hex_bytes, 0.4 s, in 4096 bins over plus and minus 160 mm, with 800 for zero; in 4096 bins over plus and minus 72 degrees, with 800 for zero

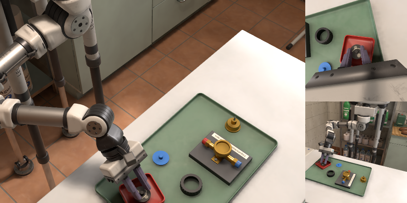R -20 976 529, 46 80 -40, -66 0 -75, 26. Camera 1010, 1 76 65, 100 -1 0

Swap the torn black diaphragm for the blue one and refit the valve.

85A7EA7858048007FBC35
